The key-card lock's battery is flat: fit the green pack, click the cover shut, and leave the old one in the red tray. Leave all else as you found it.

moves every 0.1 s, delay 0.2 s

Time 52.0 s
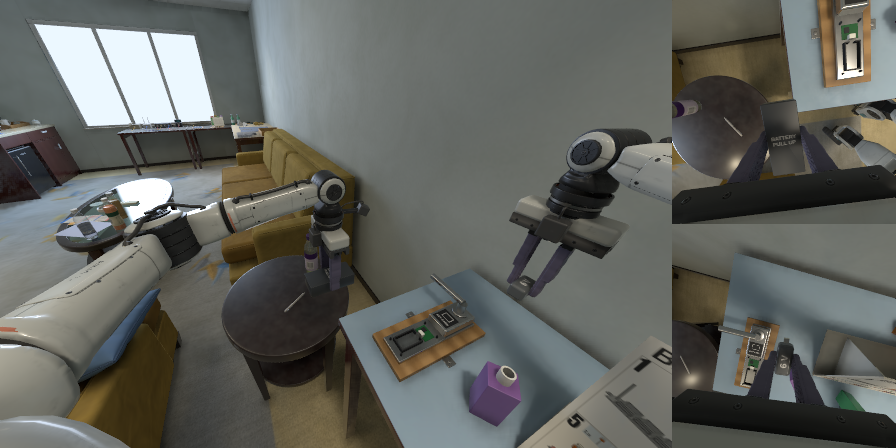C532 R600585333499600500551500414028e598527258 L494611364500600500540500408055e429552328

R555498481500495499500
R554498475500496499500
R550498469500496500500
R545499462500495500500
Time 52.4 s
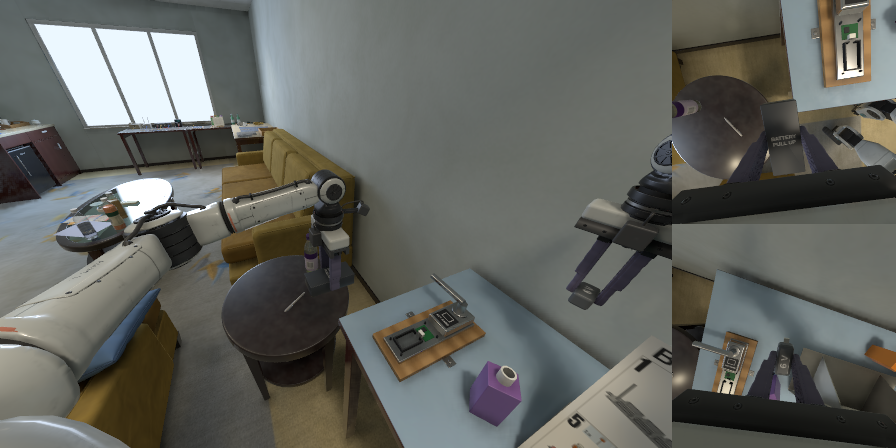C532 R625585325500600500557500418028e603528254 L494611364500600500540500408055e429552328

R541500457500495500500e530497460
R536501453500496500500
R531501450500496500500
R527501448500496500500
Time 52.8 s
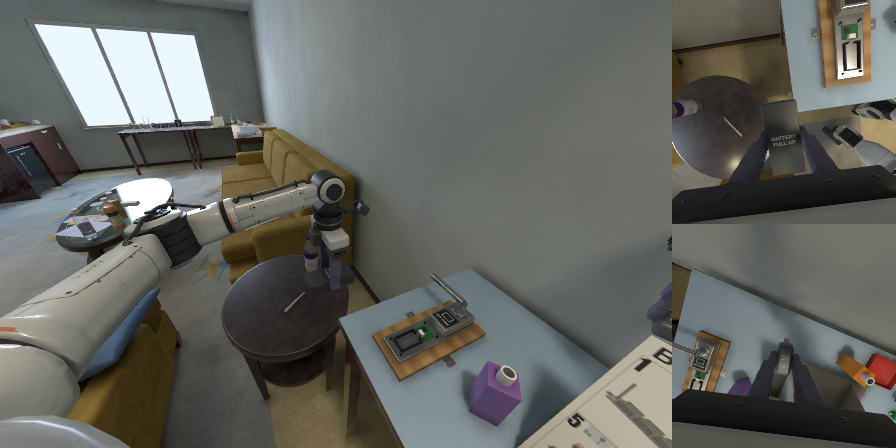C532 R645585303500600500563500422028e616527237 L494611364500600500540500408055e429552328

R524502446499496500500
R523502445499496500500
R523502445499496500500
R523502445500496500500 L500500500
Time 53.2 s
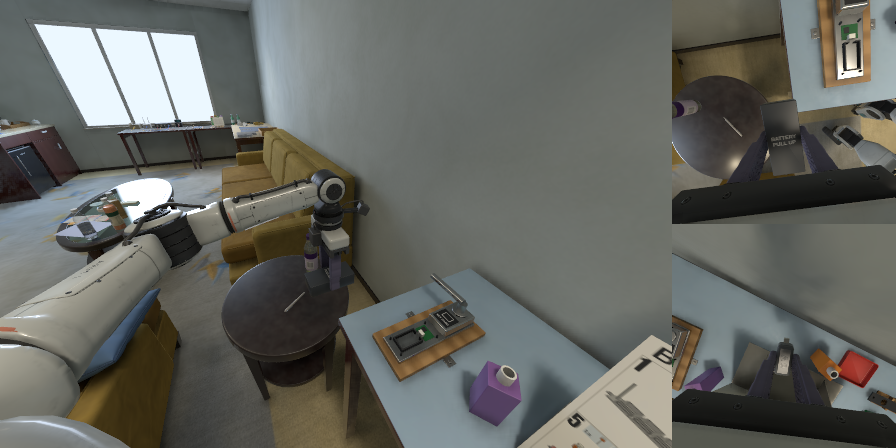C532 R655586283500600500567500426028e625530214 L494611364500600500540500408055e429552328

R523502445500496500500e504504457
R524502445499497500500e500502460
R523502446499497500500
R523503446500496500500
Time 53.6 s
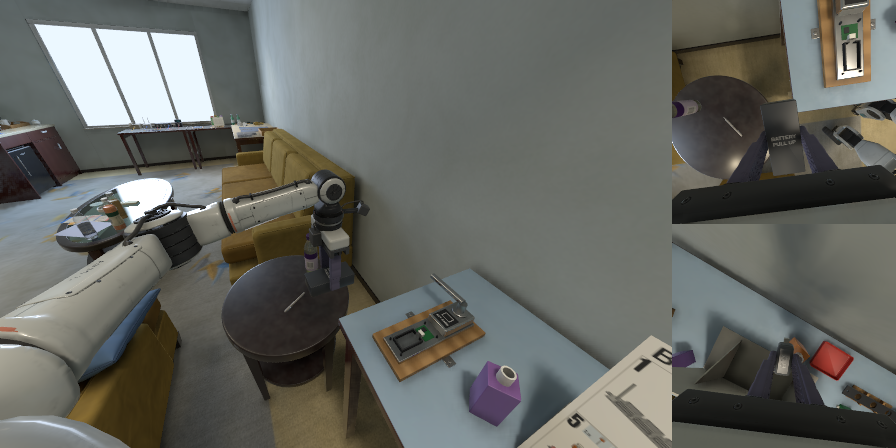C532 R665587258500600500572500430028e627532194 L494611364500600500540500408055e429552328

R523505446500496500500
R523513447499496500500
R521522451499497500500
R518534458499497500500
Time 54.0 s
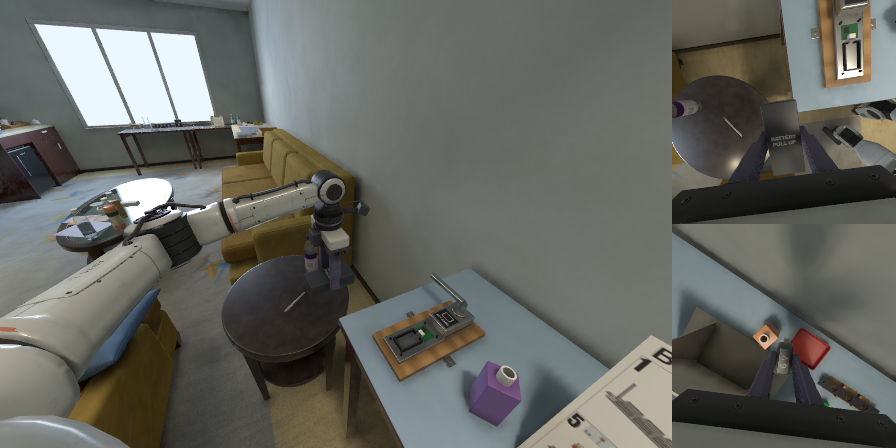C532 R675590234500600500576500435028e625536180 L494611364500600500540500408055e429552328

R514543466
R510550478500499500500
R506552488
R503546494500499499500
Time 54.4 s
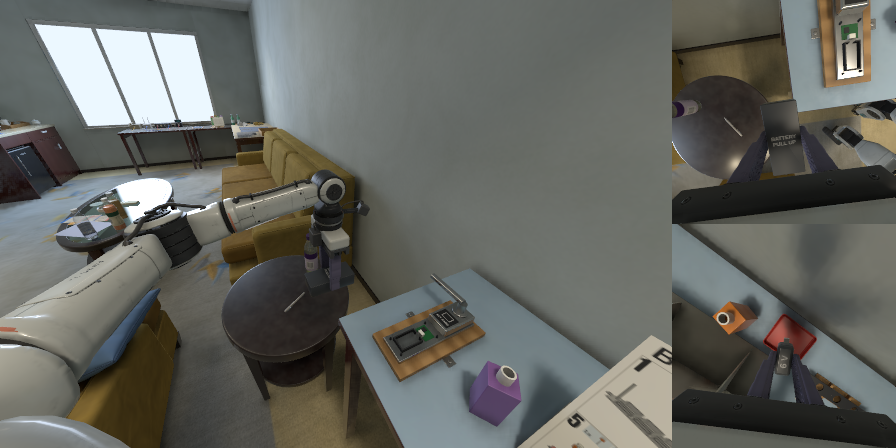C532 R682608219499600500578501437028e623540173 L494611364500600500540500408055e429552328

R500536498
R499524500
R500514500
R500506501
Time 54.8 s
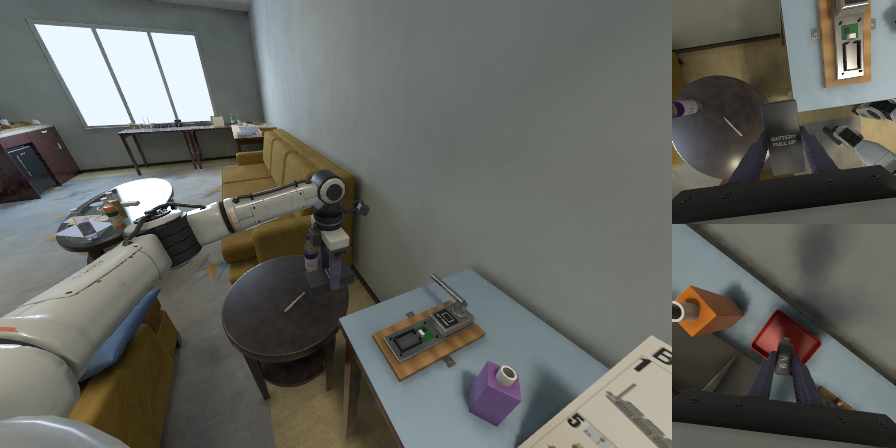C532 R682625218500600500578500438028e623542173 L494611364500600500540500408055e429552328

hold
hold
hold
R503507501
R506514501
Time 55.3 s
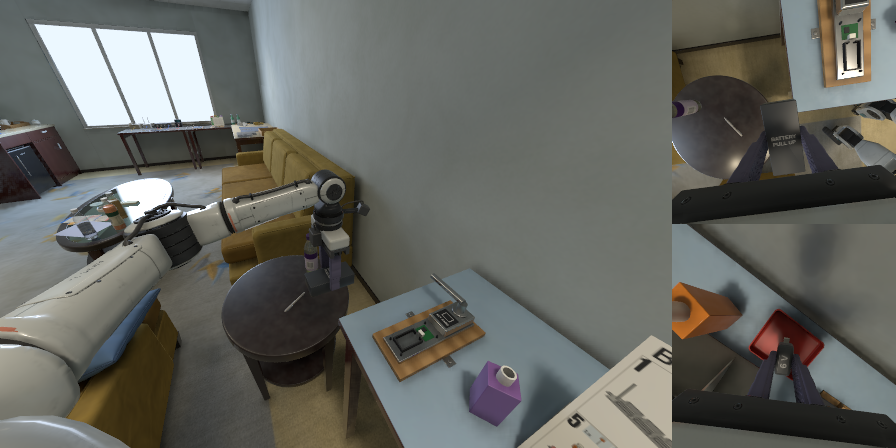C532 R682627218500600500578500438028e624542174 L494611364500600500540500408055e429552328

R504519501
R501520500
R500516500
R500512500500500500516
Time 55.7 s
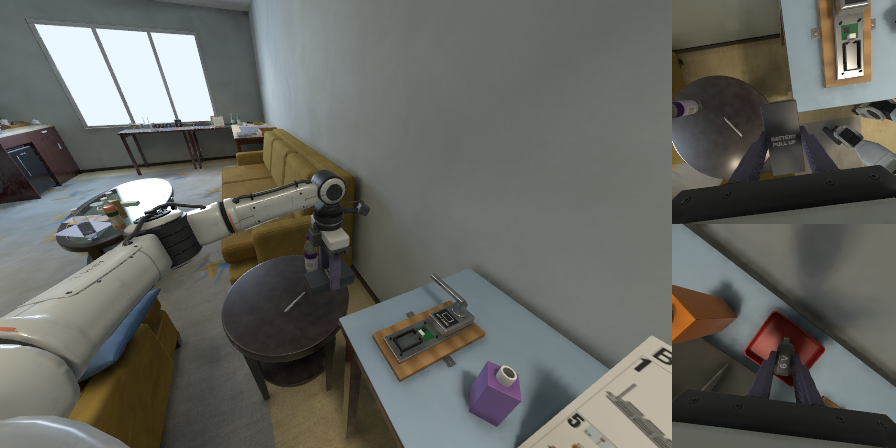C532 R684633218500600500578500438028e625544178 L494611364500600500540500408055e429552328

R500506500
hold
R500501500
hold
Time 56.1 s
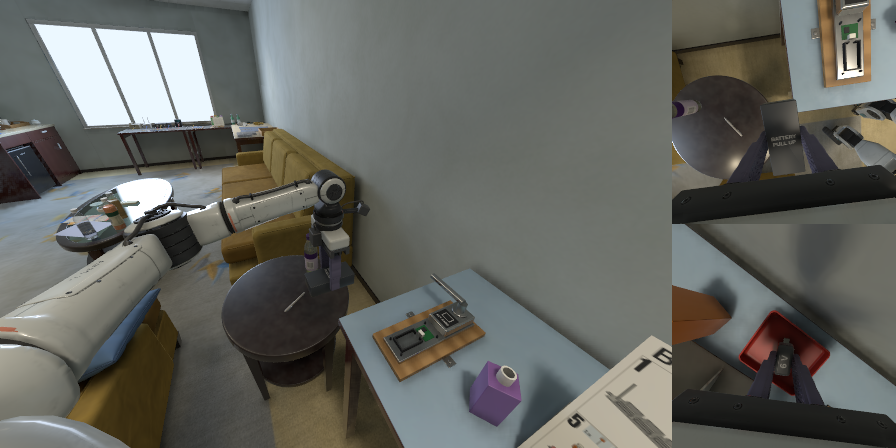C532 R684638218500600500578500438043e625544179 L494611364500600500540500408055e429552328

hold
R500490500
R500479499500500500506
R500471492500497500500
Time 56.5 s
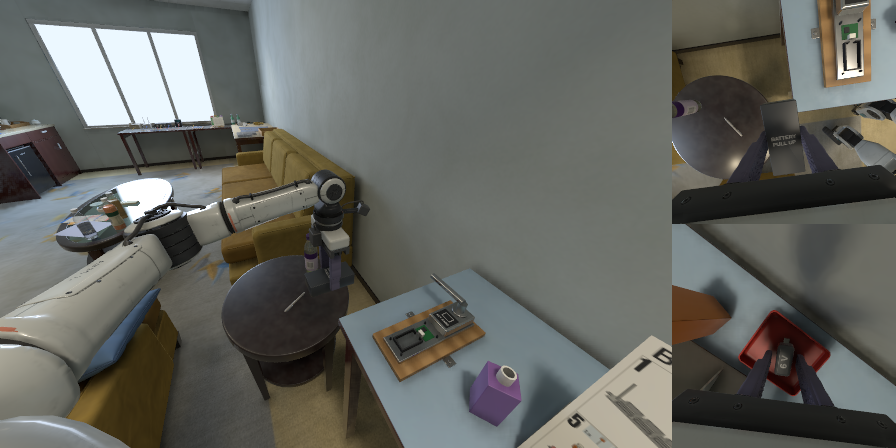C532 R684636218500600500578500438044e625544178 L494611364500600500540500408055e429552328

R500469484500492500500
R501477469500483500500
R502487455500476500500
R502493447500473500500
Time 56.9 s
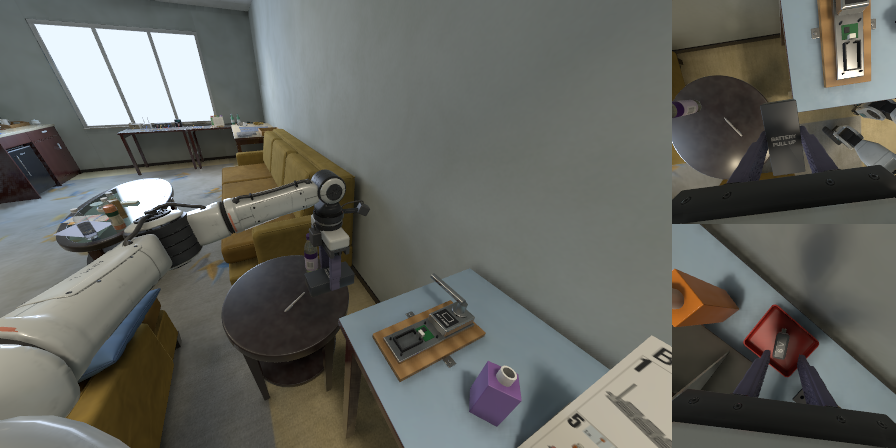C532 R684624211500600500586500449050e622542170 L494611364500600500540500408055e429552328

R501494444500471501500e486503472 Le500500499
R498493444500469501500
R493494447500469500500
R480494452499469500500
